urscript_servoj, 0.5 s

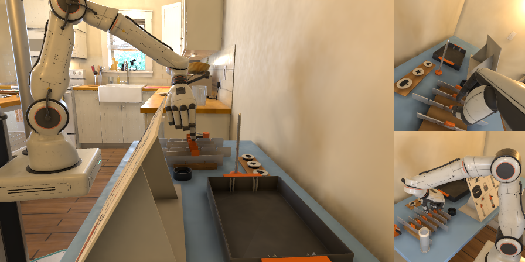R joints -15 8 112 -65 88 110, 547 -26 101, 17 -4 -98, -20 -98 0, 5, tips 22 47 177, 22 85 178, 9 62 106, -14 57 93, -30 56 84. Torso joints 432. Camera 372 -891 332, 21 95 -24, 98 -21 2
servoj([-0.2584, 0.1429, 1.9553, -1.1295, 1.5419, 1.9186])
rq_move(245)
set_thumb([0.022, 0.047, 0.177])
set_index([0.022, 0.085, 0.178])
set_middle([0.009, 0.062, 0.106])
set_ring([-0.014, 0.057, 0.093])
set_little([-0.030, 0.056, 0.084])
set_torso([0.432])

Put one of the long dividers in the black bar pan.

servoj([-0.2606, 0.1846, 1.9926, -1.1097, 1.4517, 2.0049])
rq_move(244)
set_index([0.022, 0.086, 0.178])
set_middle([0.009, 0.061, 0.105])
set_little([-0.029, 0.056, 0.084])
